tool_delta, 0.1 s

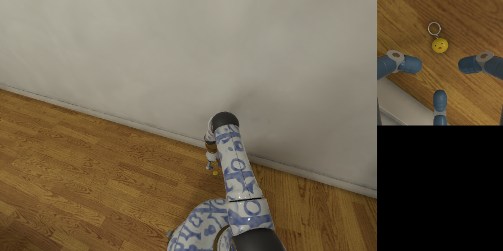R 168 938 503, 18 98 -11, -96 20 18, 48, tips 0 -32 133, 27 16 133, -28 16 133. Base. Head 2 48. Camera 1064, 0 74 67, 100 0 0

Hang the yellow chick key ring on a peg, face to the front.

R501492521497503479501t500500500i500500500m500500500 B500500500
